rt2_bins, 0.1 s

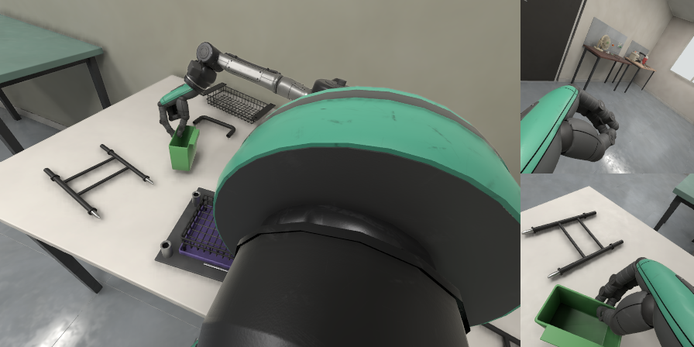R 460 -499 95, -21 27 -94, 93 34 -11, 0, tips 15 39 124, 24 52 125, 6 53 125, -10 40 59, -21 39 54. L 514 390 259, 89 -27 -37, -35 -92 -19, 0, tips 16 -45 121, 24 -54 125, 6 -52 124, -9 -40 58, -21 -37 54. Base. Head -69 41. Camera 108 -79 487, 15 -70 -70, -92 -36 17

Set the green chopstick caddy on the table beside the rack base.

0 128 129 124 128 128 128 254 128 128 128 128 128 128 128 128 128 128 128 128 128 128 128 128 128 128 128 128 128 255 128 128 128 128 128 128 128 128 128 128 128 128 128 128 128 128 128 128 128 128
